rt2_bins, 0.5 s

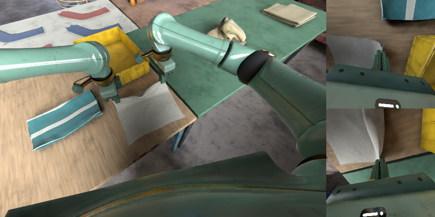R 533 -87 873, -1 0 -100, 94 34 -1, 3. L 480 117 856, 1 0 -100, 99 15 1, 3. Base. Camera 159 -13 1288, 48 -10 -87, -20 -98 0

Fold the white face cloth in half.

0 99 119 136 134 110 124 243 94 121 141 132 111 133 244 128 128 128
